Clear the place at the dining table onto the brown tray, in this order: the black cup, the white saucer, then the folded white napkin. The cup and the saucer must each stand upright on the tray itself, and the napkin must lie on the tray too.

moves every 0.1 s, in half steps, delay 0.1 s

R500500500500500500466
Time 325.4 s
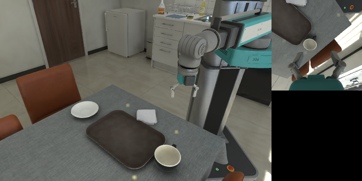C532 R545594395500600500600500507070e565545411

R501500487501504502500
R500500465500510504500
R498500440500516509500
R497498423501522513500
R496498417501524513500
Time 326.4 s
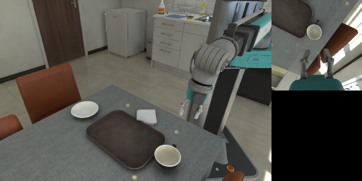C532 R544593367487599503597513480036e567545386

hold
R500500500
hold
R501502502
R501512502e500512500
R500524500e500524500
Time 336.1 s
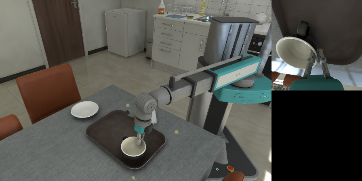C532 R505650390492599489559514580005e531601408

hold
hold
hold
hold
hold
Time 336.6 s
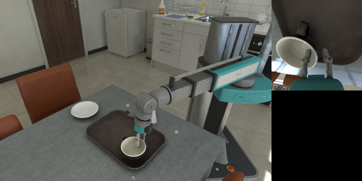C532 R505650390492599489558514580030e531601408

hold
R500496500
R500484500e500484500
R500468500e500468500
R500456500e500460500
R500456500e500456500
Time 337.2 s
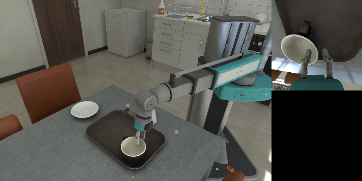C532 R505645390492599489558514580030e531598408

R500464500e500466500
R500482500e500482500
hold
hold
R486498519495506504500
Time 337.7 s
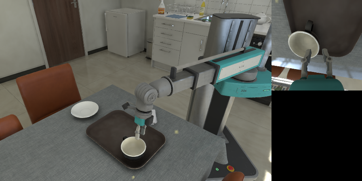C532 R505639390492599489558514580030e531591408

R472496541491512508500
R455492563483516512500
R445490574480520515500
R439486581482524519500
R438484579483524521500
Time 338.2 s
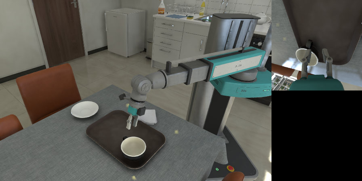C532 R494638404479595478567530568030e528591423

R438482579483524521500
R439480581483524521500
R439476581484524522500
R439474581486524523500
R441474580486524523500
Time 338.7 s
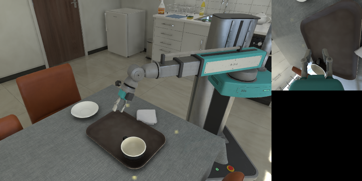C532 R478632427455585471571553545030e524591446

R441472580489524524500
R440470578489522524500
R440468578491522524500
R445470574493522523500
R453472562494520520500
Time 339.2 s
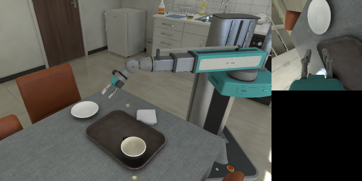C532 R461625449432569475565572524030e520591463

R464478548495514518500
R474484535497510512500
R486492517499506507500
hold
hold
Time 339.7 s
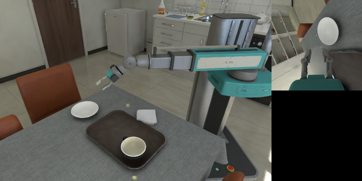C532 R454620459423561480559580515030e517591471

R500500500
hold
R500508500e502508499
R500520500e502522499
R500532500e502534499
R500544500e499538498
R500554500e497544497
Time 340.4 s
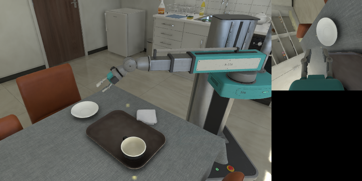C532 R454624459423560480558580515030e517595471

R500558500e495544498
R500552500e499544498
R500550500e500544500
R502552499e500544500
R500552500e499544498
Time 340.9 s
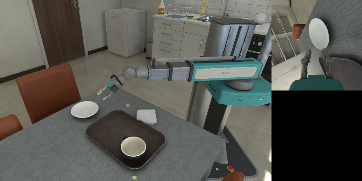C532 R454637459424562480560579515030e517607471

R500550500e500544500
R500550500e500544500
R500550500e500544500
R500546500e502544499
R500538500e504544500
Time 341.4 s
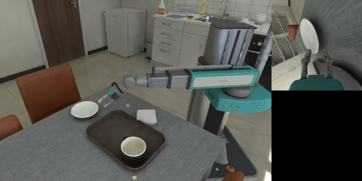C532 R454650459424562480560579515030e517620471

R500524500e504530500
hold
hold
R493500499
R483500496
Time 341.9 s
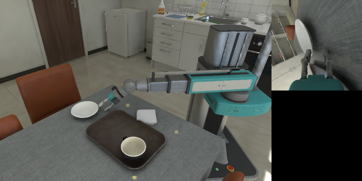C532 R454655459423560480558580515030e517626471

R474500496
R471500493
R471500493
R473500494
R479500496
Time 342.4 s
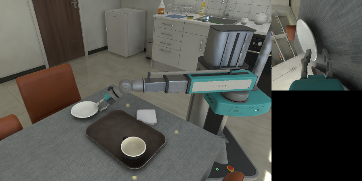C532 R448655458423560480559580515030e511626470

R486500497
R493500499
R497500499500500500470
hold
hold
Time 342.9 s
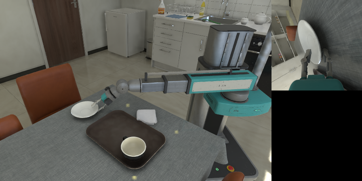C532 R444655457423561480559580515029e507626469

hold
hold
hold
hold
hold
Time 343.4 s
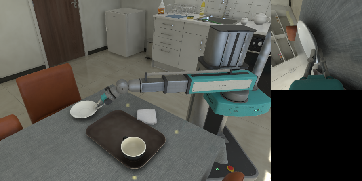C532 R444655457423560480558580515003e507626469

hold
hold
R500496500
R500482500e500484500
R500466500e500468500
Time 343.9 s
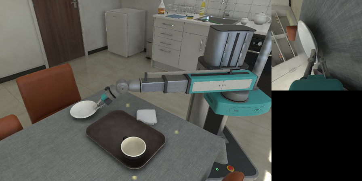C532 R444655457423561480559580515003e507626469

R500456500e502460499
R500460500e502462499
R500472500e503474501
R500488500499500503500
hold
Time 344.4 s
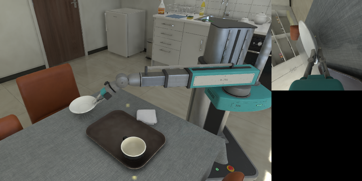C532 R444646457423561480559579515003e507616469

hold
hold
R516498487501502502500
R535498470501504502500
R551496452500506500500
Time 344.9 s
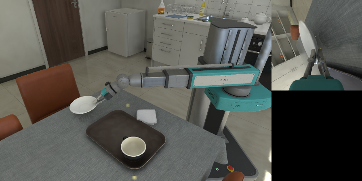C532 R446646455422560481558580514003e508617468

R560498443498508501500
R565498439498508501500
R565498439500506500500
R565498439500506500500
R565498439500508500500
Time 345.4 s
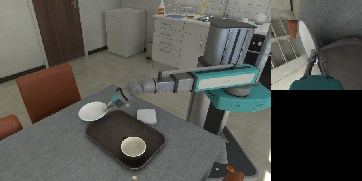C532 R463646439421560486559580510003e524617453

R565500439501508502500
R563500440499508503500
R558498444498506501500
R552498449500506500500
R542498460500504500500
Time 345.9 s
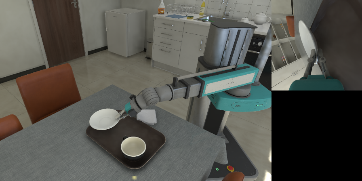C532 R480646423420560492560580506003e541617438

R530498474500502500500
R514498487
hold
hold
hold
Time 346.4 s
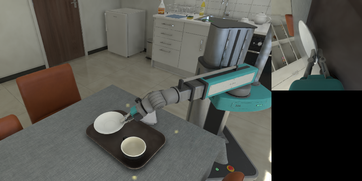C532 R485646418420560494560580505003e547617432

hold
R500508500e501510497
R500524500e501526497
R500538500e502538499
R502538499e502540499
R502526499e502528499
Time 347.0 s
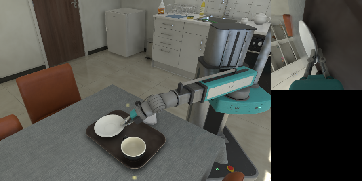C532 R485652418420560494560580505003e547621432

hold
R500500500500502500500
hold
hold
R501500502500500500510
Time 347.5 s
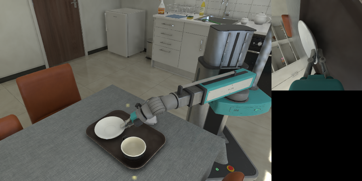C532 R485654418420560494560580504003e547625432

hold
hold
hold
R500500500500500500510
hold
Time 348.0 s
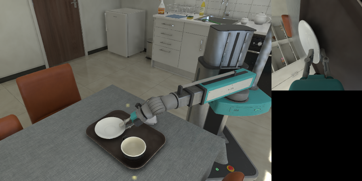C532 R485654418420560494560580504017e547625432

R502500499
hold
R500500500500500500504
R501500502
R503500501
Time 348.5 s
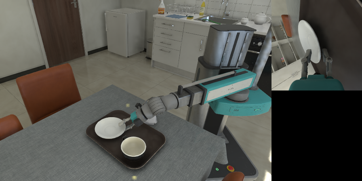C532 R485654418420560494560580504030e547625432

R506500499
R511500500
R516500502
R519500503
R516500502
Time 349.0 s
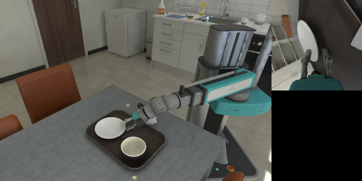C532 R488654418420560494560580504030e550625432

R512500502
R507500501
hold
hold
hold
R500494500
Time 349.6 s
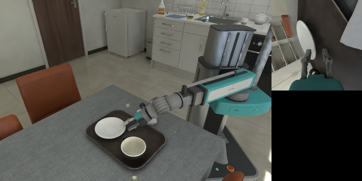C532 R490654418420560494560580504030e552625433

R500482500e500484500
R500468500e500468500
R500454500e502460499
R500444500e504456500
R500444500e504456500
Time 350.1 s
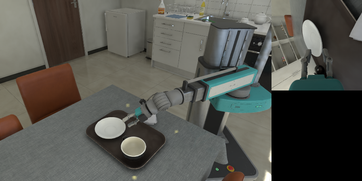C532 R490647418420560494559580504030e552619433

R500446500e503456501
R500448500e502456499
R500448500e502456499
R500448500e500456500
R500452500e500456500
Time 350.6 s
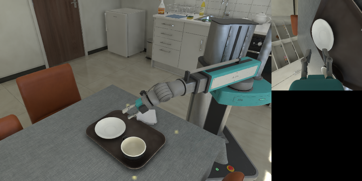C532 R490634418419559494558581504030e553606433

R500462500e496456500
R500478500e496474500
hold
hold
R508512508501502493530
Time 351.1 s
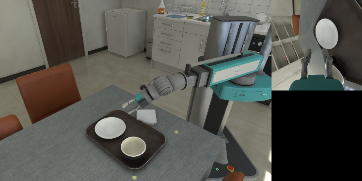C532 R491627418420560494560580504030e552598433

R516524517504504483500
R524534525506506473500
R531540530507508466500
R534540533506508465500
R534536533506508465500
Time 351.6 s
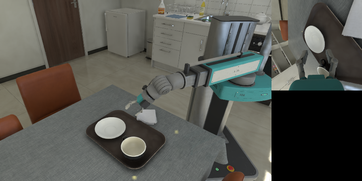C532 R496635424435576501576565504053e551598434

R532534534508508464500
R532530534508508464500
R531526532508508464500
R533522531508508464500
R534518533508506464500
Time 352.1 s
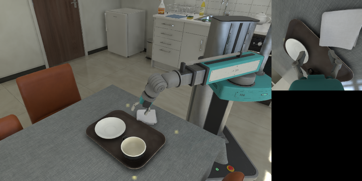C532 R506643433464593510593536501060e547598438

R534514533506506465500
R531510530505506467500
R525506528506504469500
R520502522505502476500
R515500513504502483500
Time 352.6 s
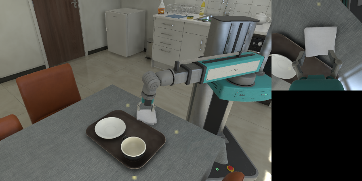C532 R514646442495599516600506498060e541598442

R508498508502502490500
hold
R500500500
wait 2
R500510500e500510500
R500528500e500528500
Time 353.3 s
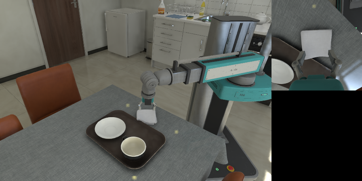C532 R515646443501598517600500497060e539598443

R500542500e500540500
R500546500e500544500
R500542500e500542500
R500530500e500530500
hold
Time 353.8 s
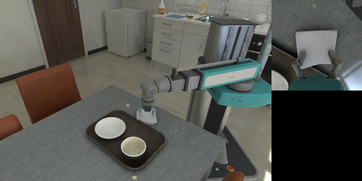C532 R516657443501598517600500497060e539608443

hold
hold
R500500500
R500502500
R500504500
R500504500
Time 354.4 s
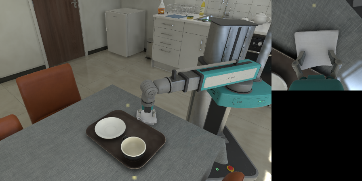C532 R516658443501598517600500497060e539610443

R500506500
R500508500
R500508500
R500508500
R500510500
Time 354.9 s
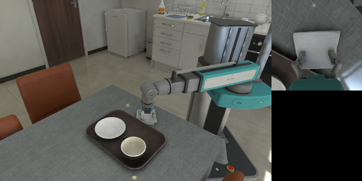C532 R516659443500598517600500497061e539611443

R500498500e500498500
hold
hold
hold
hold
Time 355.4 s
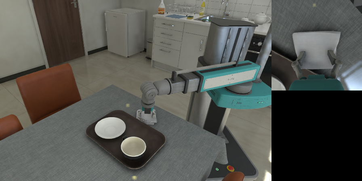C532 R516660443500598517600500497060e540612443

R497500499500500500492
R497500499502500499490
R497498499504500500500
R497498499508500499490
R497498499508500499490
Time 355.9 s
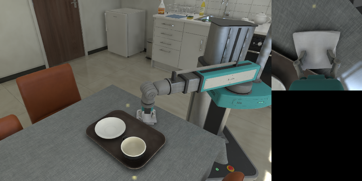C532 R515659443500598519600500497054e539611442

R497500499506500499490
R500500500506500499490
R497500499506500499490
R496500500507500501490
R496500502505500502490
